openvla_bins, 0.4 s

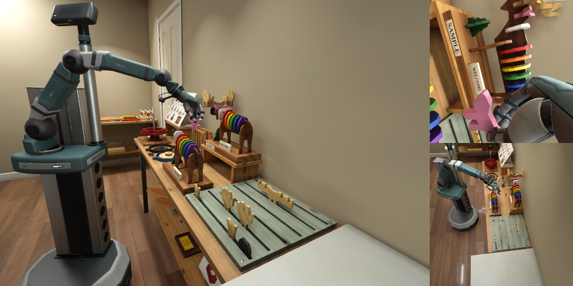R -84 -107 955, 32 93 -17, 76 -15 63, 4, tips 14 36 125, 24 55 126, 6 56 125. Base. Camera 1254, 3 -96 -26

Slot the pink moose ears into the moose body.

107 122 143 128 122 127 0 128 128 128 128 128 128 128 128 128 128 128 128
